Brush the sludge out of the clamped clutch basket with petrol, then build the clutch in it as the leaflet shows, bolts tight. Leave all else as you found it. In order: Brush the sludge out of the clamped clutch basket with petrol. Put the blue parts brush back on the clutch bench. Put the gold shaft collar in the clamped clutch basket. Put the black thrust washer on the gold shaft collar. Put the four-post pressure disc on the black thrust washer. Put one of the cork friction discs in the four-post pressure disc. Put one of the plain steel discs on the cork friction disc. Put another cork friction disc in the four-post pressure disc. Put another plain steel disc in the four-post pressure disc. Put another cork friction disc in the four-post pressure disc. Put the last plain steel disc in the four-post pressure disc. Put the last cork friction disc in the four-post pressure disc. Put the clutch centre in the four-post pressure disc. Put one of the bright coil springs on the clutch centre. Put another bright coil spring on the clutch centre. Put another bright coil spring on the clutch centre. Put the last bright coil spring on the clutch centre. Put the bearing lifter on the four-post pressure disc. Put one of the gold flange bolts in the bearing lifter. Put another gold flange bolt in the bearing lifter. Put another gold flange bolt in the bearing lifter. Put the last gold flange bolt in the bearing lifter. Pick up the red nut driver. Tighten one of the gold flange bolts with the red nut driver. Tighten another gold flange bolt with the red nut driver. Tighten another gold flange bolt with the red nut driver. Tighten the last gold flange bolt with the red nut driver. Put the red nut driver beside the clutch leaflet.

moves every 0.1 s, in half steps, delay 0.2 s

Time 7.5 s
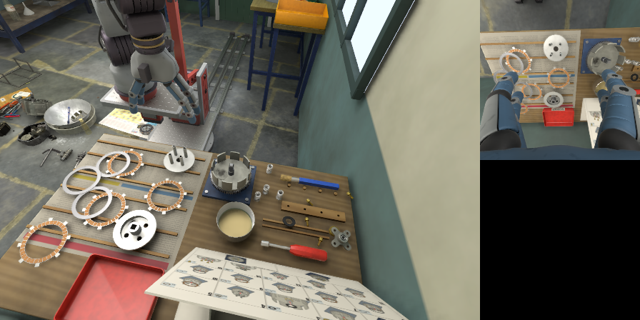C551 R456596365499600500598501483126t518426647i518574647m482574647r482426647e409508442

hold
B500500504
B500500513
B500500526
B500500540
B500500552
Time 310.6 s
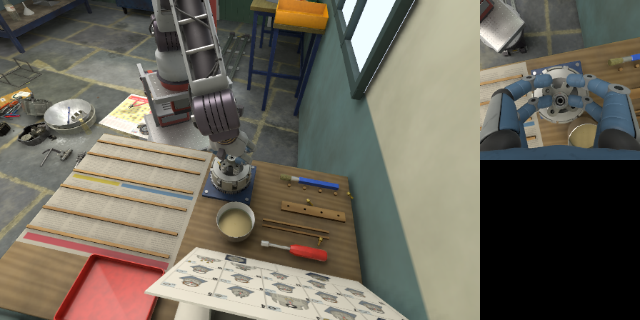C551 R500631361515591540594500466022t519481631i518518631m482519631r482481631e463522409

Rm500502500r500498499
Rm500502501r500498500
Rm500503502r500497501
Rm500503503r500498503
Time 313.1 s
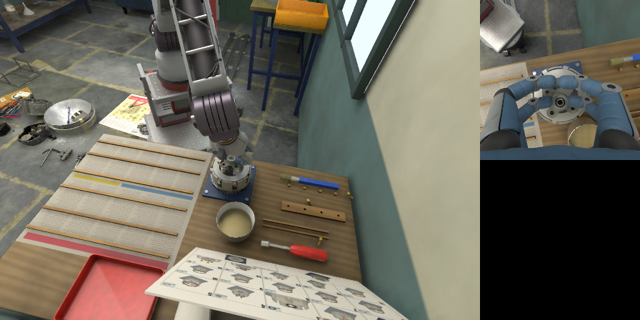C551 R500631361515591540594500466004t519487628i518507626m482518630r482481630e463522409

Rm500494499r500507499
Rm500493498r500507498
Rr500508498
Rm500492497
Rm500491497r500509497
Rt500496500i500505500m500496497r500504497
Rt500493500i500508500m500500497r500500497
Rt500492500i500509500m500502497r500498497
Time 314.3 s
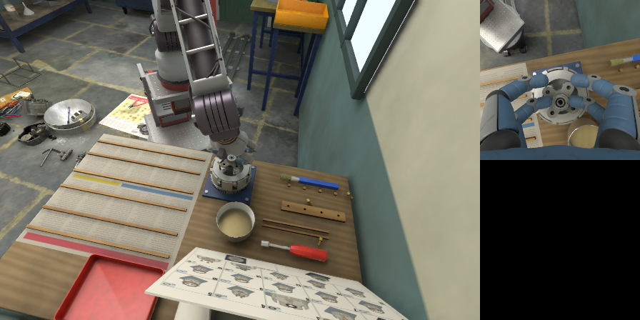C551 R500631362515591540594500466030t519477631i518523630m482521630r482480630e463522410

Rm500502502r500498502
hold
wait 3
R500474500
R496450501
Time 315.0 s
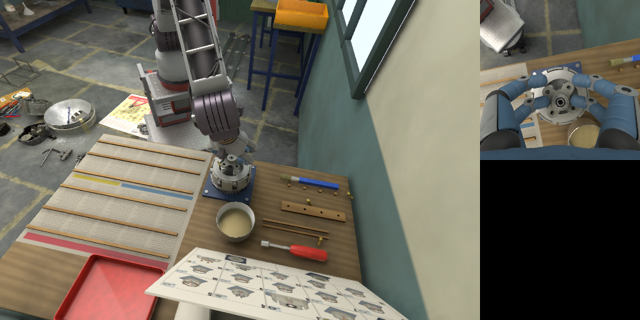C551 R500631362515591540594500466033t519475631i518525631m482524630r482476630e463522410

R484436501496500501500
R466436498492496502500
R439438497488492503500
R416442498485490505500
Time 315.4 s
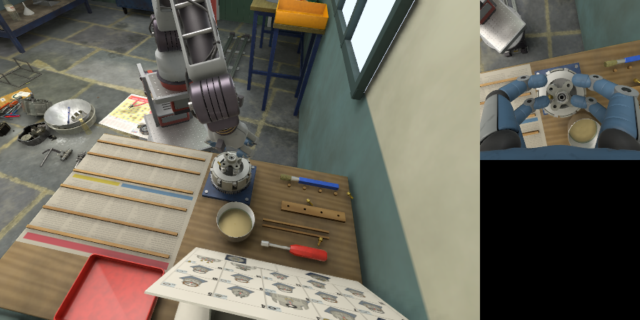C551 R499622362514591539594500465033t519475631i518525631m482524630r482476630e461518413

R403442497481488506500
R403444495479488506500
R403446495481488506500
R407448496481488508500
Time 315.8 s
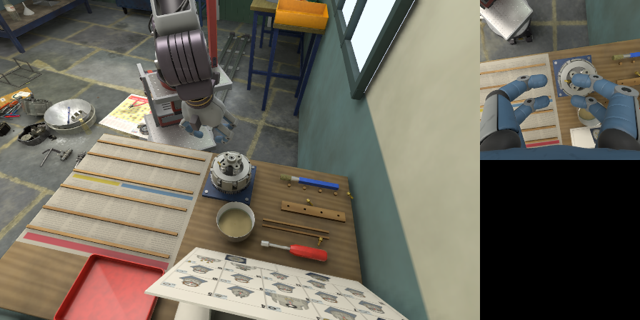C551 R485611361510595531596499471033t519475631i518525631m482524630r482476630e453508424

R426458497485492506500
R449472498491494505500
R472484498495496504500
R490494501
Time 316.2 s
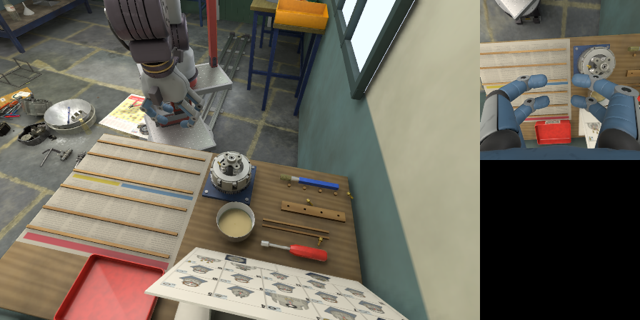C551 R463598360504599516598499480033t519475631i518525631m482524630r482476630e445501435

R498498501
R500500500500500500500
hold
hold
hold
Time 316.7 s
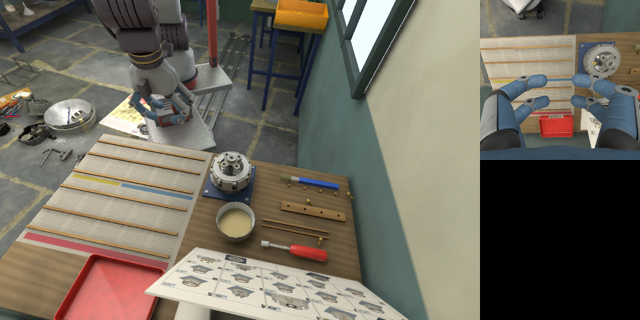C551 R459596360502599514598500482033t519475631i518525631m482524630r482476630e444500437

R504496501498518501500t500504500i500497500m500497500r500503500
R513494500496540501500t500506500i500493500m500495500r500507500
R525508501496560499500i500490500r500505500
R535530500496572499500i500495500m500495500r500505500
R542546502498576499500t500502500i500495500m500495500r500505500
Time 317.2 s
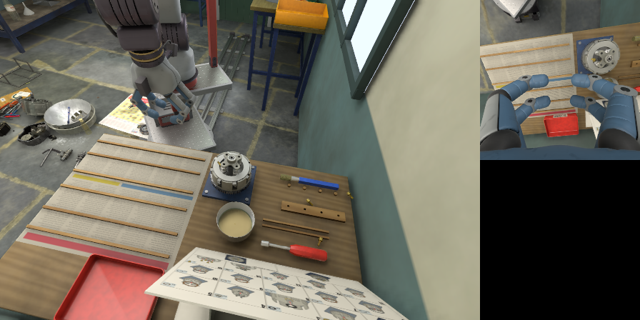C551 R460596360504599512595500468028t519478631i518522631m482522630r482478630e444500439

R547558503499578496500m500495500
R549568502498578494500t500503500
R549574502498578494500t500504500
R549578502500578494500t500501499i500496499m500497499r500504499
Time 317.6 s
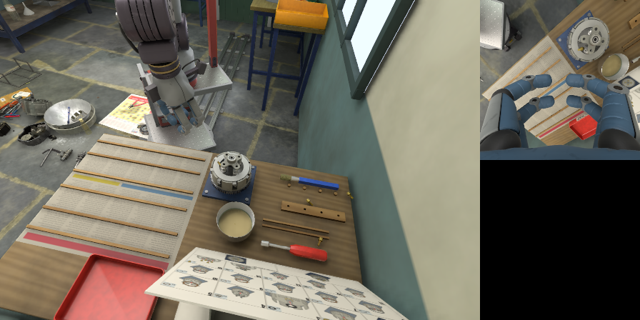C551 R469605360510599506563498423018t519482631i518515631m482516630r482484631e446500438

R546580501502580491500t499500500i500499500m500499500r500501500
R540580501503578489500t500500499i500498499m500498499r500502499
R532576501503572489500t500501501i500502501m500501501r500499501
R519562501504550493500
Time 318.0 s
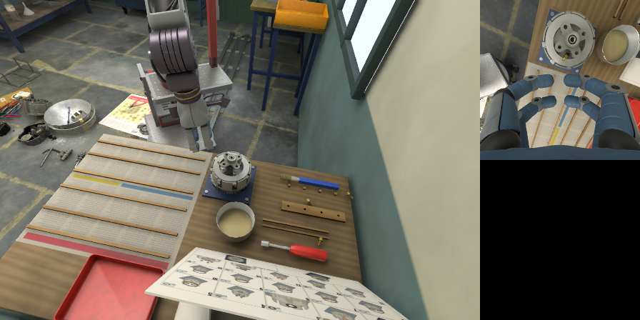C551 R480622360515599498509497400013t519484630i518513630m482514630r482487630e450503433

R509546502503528495500
R502526499i500501500r500499500
R500510500499504498500
hold
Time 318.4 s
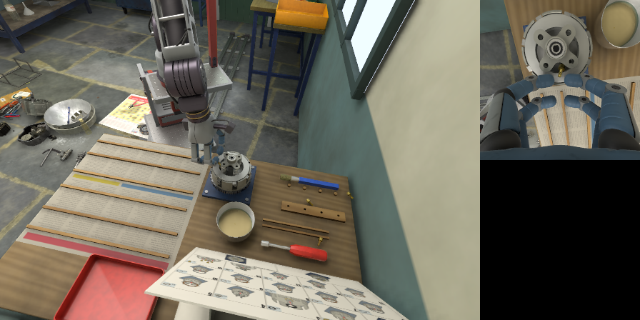C551 R485635360519598494471500404013t519485631i518514631m482514631r482486631e453507426

hold
hold
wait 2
R501510502501506502500
R503520503501510502500
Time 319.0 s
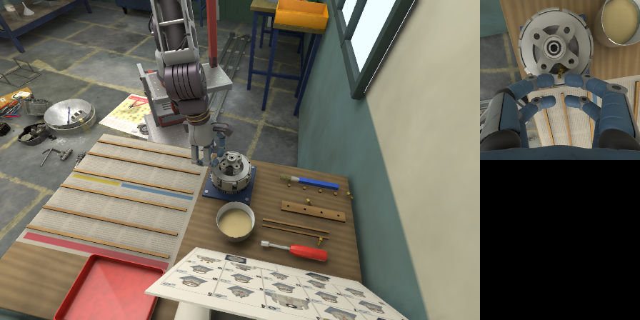C551 R485637360520598493469500405013t519485631i518515631m482514631r482486631e453507426

R502522501500508500500
R500516500
R500510500
hold
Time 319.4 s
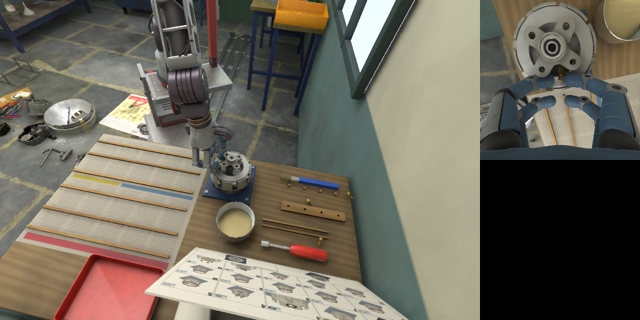C551 R485640360519598493464500407013t519485631i518515631m482514631r482486631e454508424

R500502500
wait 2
Rt500502500i500498500m500498500r500502500
Rt500505500i500495500m500495500r500505500
hold
Rt500504500i500495500m500495500r500505500
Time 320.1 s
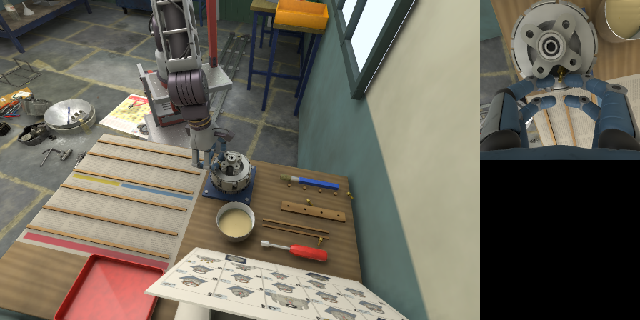C551 R485641360519598493464500407011t519486631i518514631m482514631r482486631e455509423

Rt500503500i500495500m500495500r500505500
Rt500503500i500495500m500495500r500505500
Rt500499499i500499499m500499499r500501499
Rt500501498i500496497m500497497r500503497
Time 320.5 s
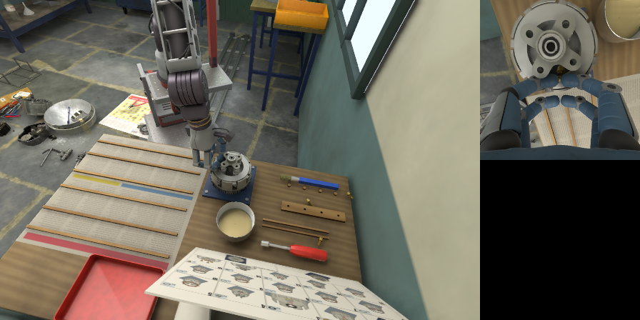C551 R485641360519598493464500407003t519491631i518509631m482508631r482491631e455509423

Rt500503497i500494496m500495496r500505496
R499496502i500495497
R499492502
R496490501i500495498m500495498r500505498
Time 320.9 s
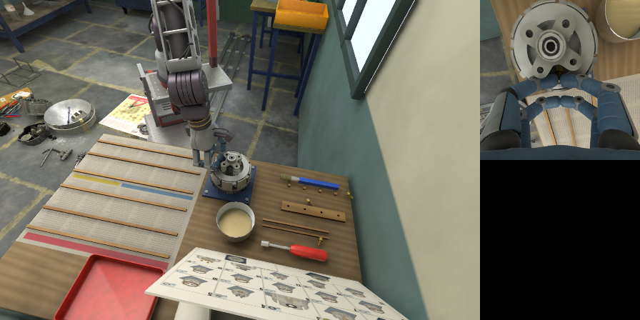C551 R485641360519598493464500407000t519491630i518507630m482506630r482494629e455509423

R496490499
R494488502
R494488502t500504498m500495497
R492488502
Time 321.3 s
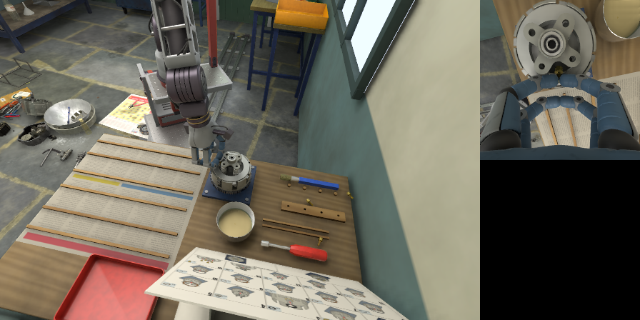C551 R484640361519598493464500407000t519491630i518507630m482506630r482494630e454508425

R492490502
R491488505
R491486505
R490486503
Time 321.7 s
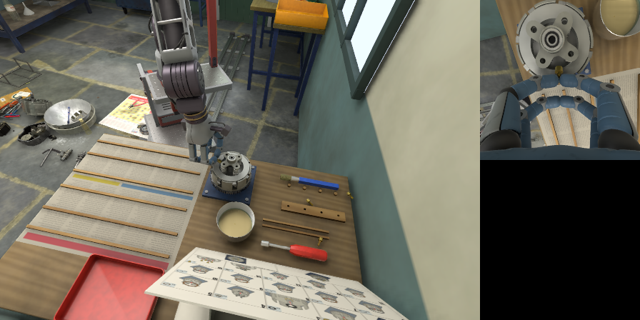C551 R483637361519598493464500407000t519491630i518507630m482506630r482494630e453507427

R490488503
Ri500494496
R496496501
hold
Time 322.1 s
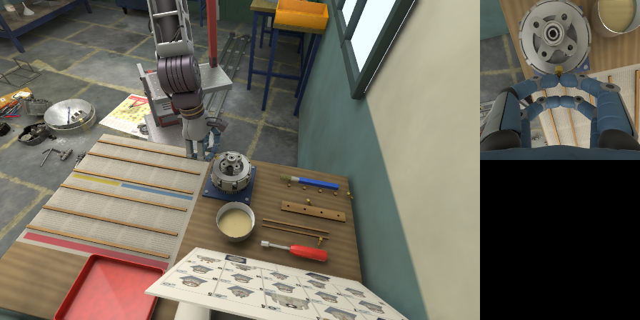C551 R481634362519598493464500407000t519491630i518507630m482506630r482494630e451505429

hold
hold
R498494499499488502500
R494488495499474504500
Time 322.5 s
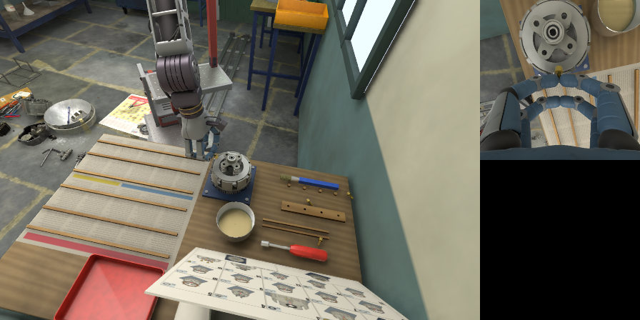C551 R480634362519598493464500407000t519491630i518507630m482506630r482494630e451505429

R486490489499462504500
R480500487501454504500
R475510485501450504500
R470518482501448504500
